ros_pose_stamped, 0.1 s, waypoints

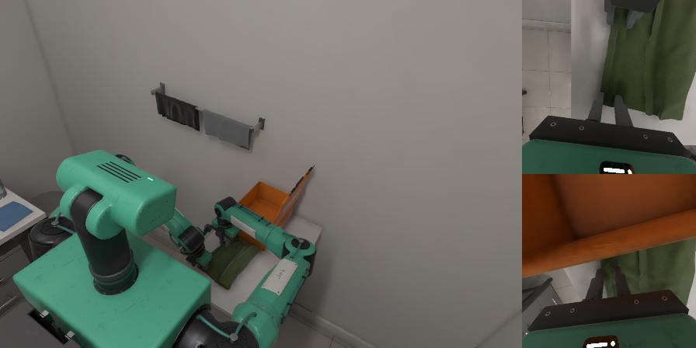R 581 92 18, 0 0 -100, -9 -100 0, 21. L 442 102 19, 25 -3 -97, -10 -99 0, 21. Base. Camera -138 -368 1063, 72 33 -61, 49 -87 10
right_pose: {position: {x: 0.5805, y: 0.0922, z: 0.0184}, orientation: {x: -0.999, y: 0.044, z: 0.000, w: 0.002}}
right_gripper: {position: 0.0210}
left_pose: {position: {x: 0.4424, y: 0.1016, z: 0.0194}, orientation: {x: 0.991, y: -0.050, z: 0.127, w: 0.007}}
left_gripper: {position: 0.0210}
base: {forward: 0.0000, left: 0.0000, turn_left: 0.000}

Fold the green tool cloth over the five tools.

right_pose: {position: {x: 0.5802, y: 0.0924, z: 0.0163}, orientation: {x: -0.999, y: 0.044, z: -0.002, w: -0.002}}
left_pose: {position: {x: 0.4431, y: 0.1013, z: 0.0176}, orientation: {x: 0.990, y: -0.052, z: 0.129, w: 0.012}}
base: {forward: 0.0000, left: 0.0000, turn_left: -0.001}
